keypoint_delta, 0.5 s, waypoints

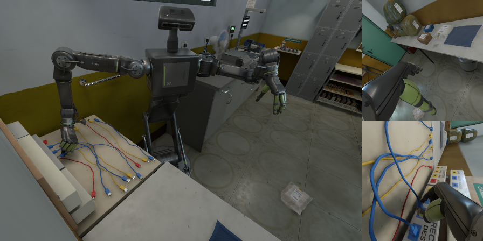R -560 708 593, -40 72 -57, 84 3 -55, 3, tips 17 36 123, 16 61 125, 7 46 62, -10 44 56, -22 42 51. L 446 372 678, 0 100 0, -39 0 92, 96, tips 15 12 123, 21 -106 124, 4 -106 125, -13 -107 122, -28 -104 102. Base. Camera 763, 5 59 80, 100 -9 0

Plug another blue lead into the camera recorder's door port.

R498500497504500497496500502t501511496i502488496m500500500r500500500l500500500 L500500500 B500500500
